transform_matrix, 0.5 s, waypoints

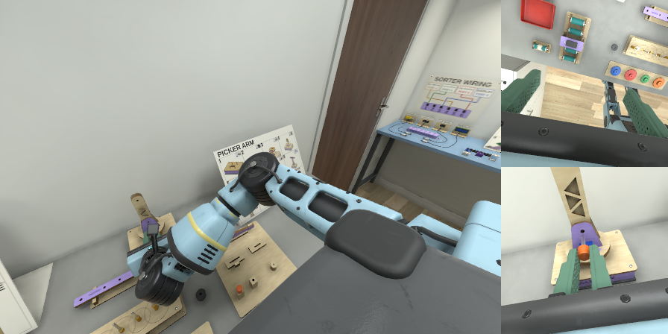R 560 -8 101, 95 -2 -31, -2 -100 0, 14. L 373 400 418, 0 0 -100, 0 -100 0, 110. Base. Head -37 35. Camera 117 -53 579, 66 -49 -57, -60 -80 0
right matrix: 0.313 -0.022 0.949 0.560 -0.008 -1.000 -0.021 -0.008 0.950 -0.001 -0.313 0.101; gripper: 0.014
left matrix: 1.000 -0.001 0.003 0.373 -0.001 -1.000 0.000 0.400 0.003 0.000 -1.000 0.418; gripper: 0.110
base: 0.000 0.000 0.000
head: -0.641 0.609

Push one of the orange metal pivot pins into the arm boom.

right matrix: 0.315 -0.023 0.949 0.564 -0.006 -1.000 -0.022 -0.009 0.949 0.001 -0.315 0.100; gripper: 0.000
